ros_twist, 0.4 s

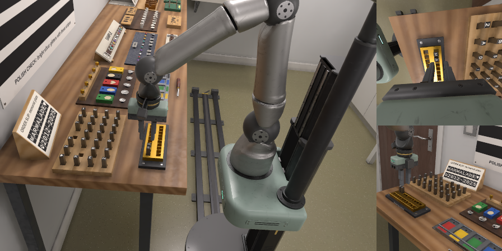R 402 45 83, 0 -1 -100, 100 -1 0, 23. Base. Camera 351 772 687, -8 -79 -60, -99 1 11

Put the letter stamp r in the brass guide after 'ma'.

twist: {linear: {x: 0.141, y: -0.099, z: 0.003}, angular: {x: 0.00, y: -0.01, z: 0.02}}
gripper: {position: 0.023}
cmd_vel: {linear: {x: 0.000, y: 0.000}, angular: {z: 0.000}}
